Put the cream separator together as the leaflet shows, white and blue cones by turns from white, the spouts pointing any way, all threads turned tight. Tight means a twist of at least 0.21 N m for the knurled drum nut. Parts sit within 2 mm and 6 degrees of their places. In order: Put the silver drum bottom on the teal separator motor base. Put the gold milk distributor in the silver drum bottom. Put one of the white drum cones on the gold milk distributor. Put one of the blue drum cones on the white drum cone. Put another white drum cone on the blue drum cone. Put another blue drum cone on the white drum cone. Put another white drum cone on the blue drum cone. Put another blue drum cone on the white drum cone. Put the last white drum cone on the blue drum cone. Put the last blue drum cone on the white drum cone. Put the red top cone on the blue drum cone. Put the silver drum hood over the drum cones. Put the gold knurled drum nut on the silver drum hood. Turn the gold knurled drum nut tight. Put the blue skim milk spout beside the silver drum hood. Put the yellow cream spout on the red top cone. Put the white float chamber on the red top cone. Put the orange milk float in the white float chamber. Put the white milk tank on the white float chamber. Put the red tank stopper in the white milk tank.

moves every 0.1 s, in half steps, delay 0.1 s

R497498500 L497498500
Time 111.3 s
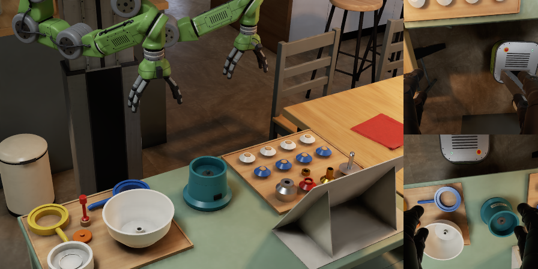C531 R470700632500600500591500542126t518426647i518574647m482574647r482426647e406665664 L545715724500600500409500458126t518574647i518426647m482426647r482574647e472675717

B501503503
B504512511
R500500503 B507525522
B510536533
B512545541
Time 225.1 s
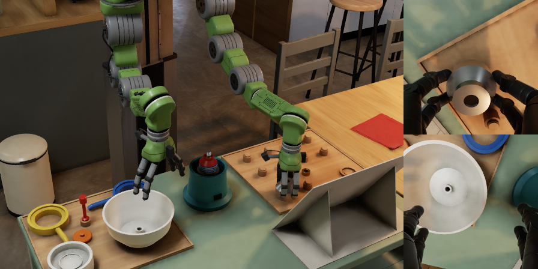C531 R478732574500600500565500576126t518426647i518574647m482574647r482426647e454696643 L576765617500600500497500600054t519536646i518466646m482465646r482536646e542704687

L465444503
L441440503
L421436501
L412434501
L412432501
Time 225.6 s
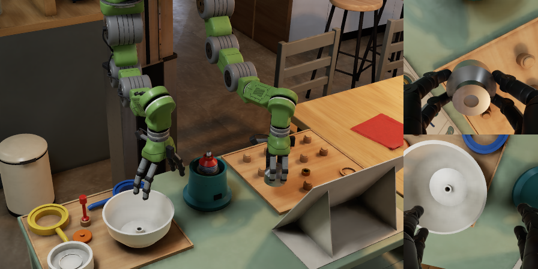C531 R477732574500600500565500576126t518426647i518574647m482574647r482426647e454696643 L561749616500600499497501600054t519536646i518466646m482465646r482536646e534702689

L412434501
L412434501
L412432501
L411434500
L411436500
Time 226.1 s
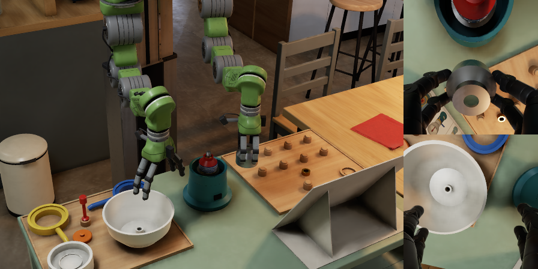C531 R477732574500600500565500576126t518426647i518574647m482574647r482426647e454696643 L538732616500600499497501600054t519536646i518466646m482465646r482536646e524694688

L412442501
L419460502
L428480502
L443498502
L460508502
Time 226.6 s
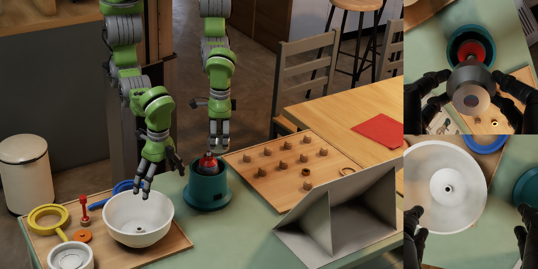C531 R477732574500600500565500576126t518426647i518574647m482574647r482426647e454696643 L516722616500600500497500600054t519536646i518466646m482465646r482536646e515687688

L480510504
hold
L500498503
hold
L500498503
L500504503
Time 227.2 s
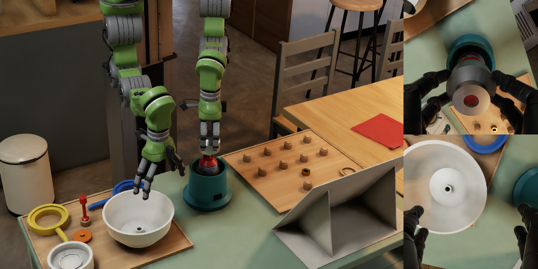C531 R478732574500600500564500576126t518426647i518574647m482574647r482426647e454696643 L512723616500600500497500600054t519536646i518466646m482465646r482536646e514689688

L500512503
L500536503e500518503
L500558503e499526510
L500568503e500532511
L500564503
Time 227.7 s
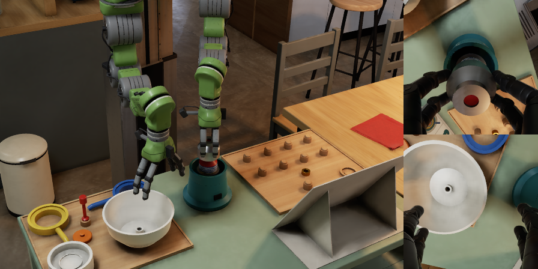C531 R477732574500600500565500576126t518426647i518574647m482574647r482426647e454696643 L512733615500600500497500600054t519536646i518466646m482465646r482536646e514694690

L500546503
L500524503
L500508503
hold
hold
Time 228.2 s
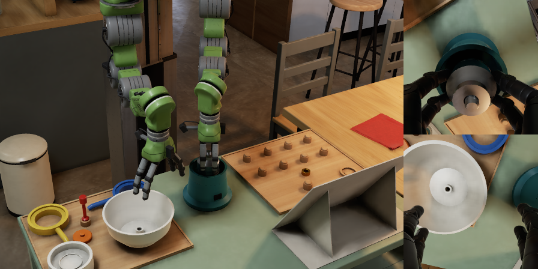C531 R477732574500600500565500576126t518426647i518574647m482574647r482426647e454696643 L512742615500600500497500600054t519536646i518466646m482465646r482536646e514699690

L500498503t500488498i500518496m500518496r500482496
Lt500496499i500506499m500506499r500494499
Lt500501500i500499500m500499500r500501500
Lt500501500i500499500m500499500r500501500
Lt500501500i500499500m500498500r500501500
Lt500502500i500498500m500498500r500502500
Lt500505500i500493500m500494500r500505500
L500494503t500508500i500491500m500492500r500508500
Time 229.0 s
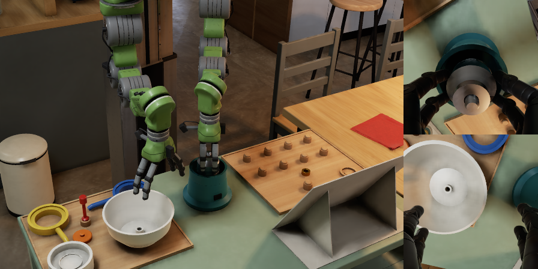C531 R477732574500600500565500576126t518426647i518574647m482574647r482426647e454696643 L512742615500600500497500600063t519540646i518461647m482461647r482540647e514699690

L502476504t500505500r500506500
L502458504
L506452505500502500500i500499500
Re501502499 L516456509e507462501
L539472517500504500500
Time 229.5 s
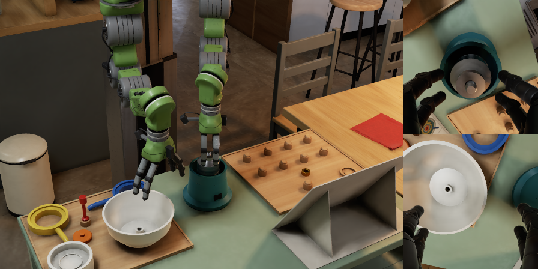C531 R477732574500600500564500576126t518426647i518574647m482574647r482426647e454696643 L514733616500600500498500600075t519545646i518455647m482455647r482545647e514693690

L563488526500506500500
L584508533501508499500
L595520536500508500500
L596530537500508500500
L596532537501510499500
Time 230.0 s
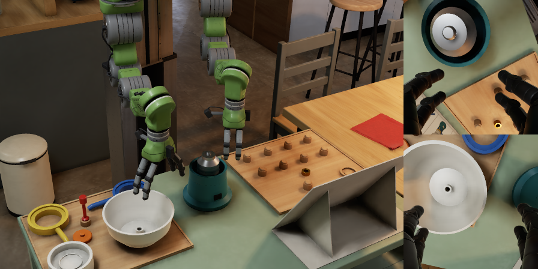C531 R478732574500600500564500576126t518426647i518574647m482574647r482426647e454696643 L536736624500600499505501600075t519545646i518455647m482455647r482545647e523695697

L596534537501510499500
L596534537501508499500
L596534537500508500500
L596534537500510500500
L596532537500510497500
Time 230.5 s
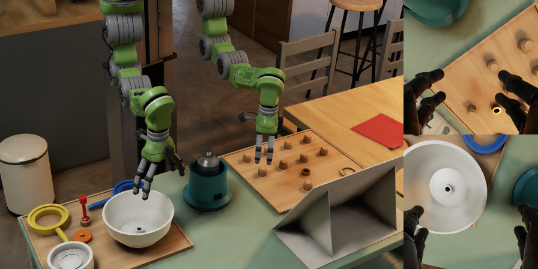C531 R477732574500600500565500576126t518426647i518574647m482574647r482426647e454696643 L562745633499600500514500599075t519545646i518455647m482455647r482545647e533700702

L595532538500508497500
L595534538499508499500
L596534537500510500500
L596532537501510499500
L591532534500508497500
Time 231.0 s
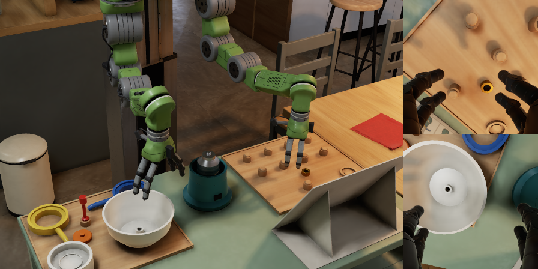C531 R478732574500600500565500576126t518426647i518574647m482574647r482426647e454696643 L589755643499600501523500597075t519545646i518455647m482455647r482545647e544702704

L570532527499506499500
L548530519499504499500
L526534513
L510536507
L504522504
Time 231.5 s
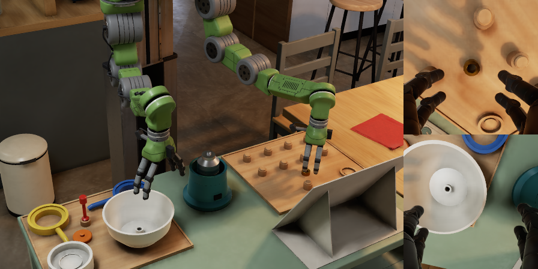C531 R478732574500600500565500576126t518426647i518574647m482574647r482426647e454696643 L601765647499600500526500596075t519545646i518455647m482455647r482545647e550705705

hold
hold
hold
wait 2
L497498500
hold
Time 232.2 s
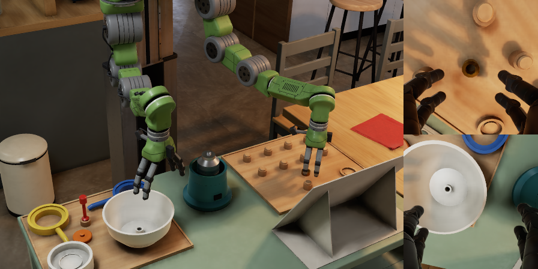C531 R478732574500600500565500576126t518426647i518574647m482574647r482426647e454696643 L601765647500600500526500597075t519545646i518455647m482455647r482545647e550705705

hold
hold
L500516503t499494500i500506500m500506500r500494500e501516499
L500532503t499488500i500511500m500511500r500489500e501522499
L499532501500498500500t500488500i500512500m500512500r500488500
L499522501t500488500i500512500m500512500r500488500
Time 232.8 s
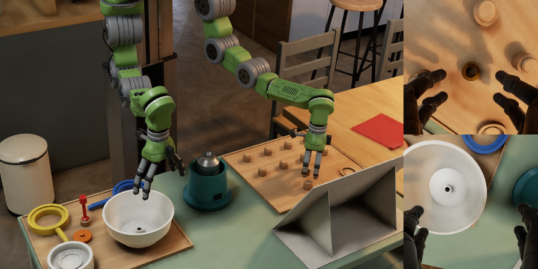C531 R478732574500600500565500576126t518426647i518574647m482574647r482426647e454697643 L601770647500600500526500597059t518537646i518462647m482462647r482538647e550709705

L497514503t500488500i500512500m500512500r500488500
Lt500488500i500512500m500512500r500488500
Lt500489500i500512500m500512500r500488500
Lt500499499i500503499m500503499r500497499
Lt500495498i500509497m500508497r500492497
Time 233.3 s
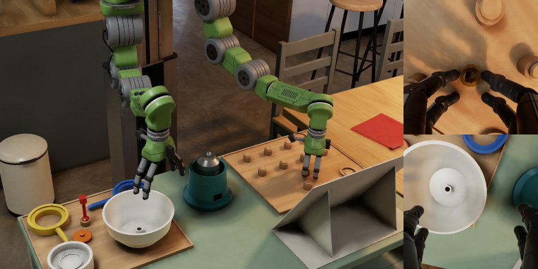C531 R477732574500600500565500576126t518426647i518574647m482574647r482426647e454697643 L601772647500600500525500597027t518520647i518477647m482479647r482521647e550710705

Lt500489496i500516494m500514495r500486495
Lt500486495i500519493m500517494r500483494
Lt500491497i500512496m500506498r500494498
Lt500494499i500508498m500496502r500504502
Lm500494503r500506503
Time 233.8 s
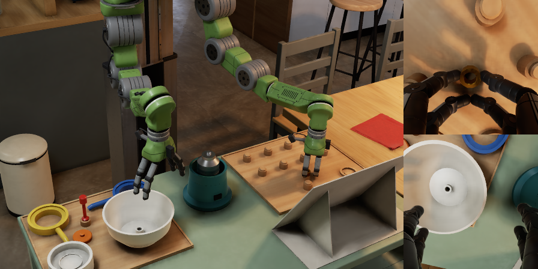C531 R478732574500600500565500576126t518426647i518574647m482574647r482426647e454697643 L601772647500600500525500597024t518519646i518479646m482493642r482508642e550710705

L499494501
L497478500
L493460499500498500500
L481456497500494500500
L469458493500490500500
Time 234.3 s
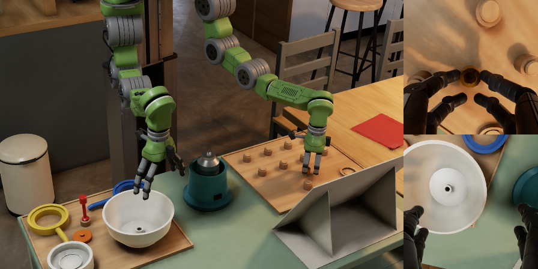C531 R478732574500600500565500576126t518426647i518574647m482574647r482426647e454697643 L600767646500600500524500597025t518519647i518479646m482487644r482513644e549708705

L443456483500484500500
L421452474500478500500t500492497i500511497m500502499r500498499
L408454470501474501500t500491496i500513496m500504498r500496498
L405452470501472501500t500490496i500515495m500506497r500494497
L407452469500472503500t500489496i500517495m500506498r500494498
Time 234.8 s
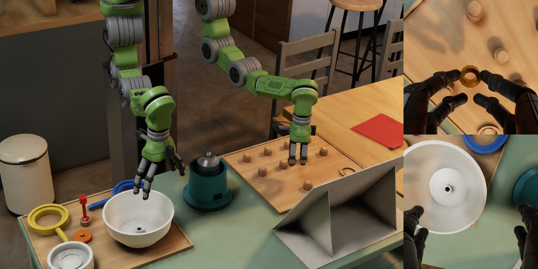C531 R477732574500600500565500576126t518426647i518574647m482574647r482426647e454697643 L581755640501600500506500600024t518519646i518479646m482490643r482510643e539707705

L407454469500472503500t500488496i500519494m500506498r500494498
L408454470500472500500t500487495i500520493m500505498r500495498
L407454471500474500500t500485494i500522492m500506497r500494497
L407452471500474503500m500506498r500494498
L407452471500472503500
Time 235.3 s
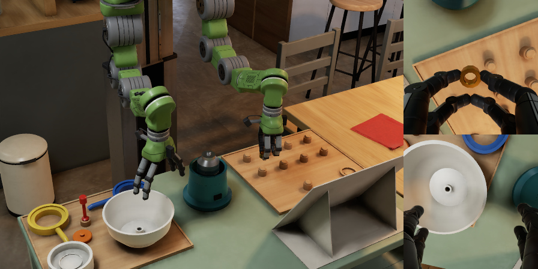C531 R478732574500600500564500576126t518426647i518574647m482574647r482426647e454697643 L556742632501600500480501598023t518519646i518480646m482494641r482506641e530702701

L407454471501472501500
L408454470500474500500
L408452470499474501500
L411454473499474501500
L420464475499476501500
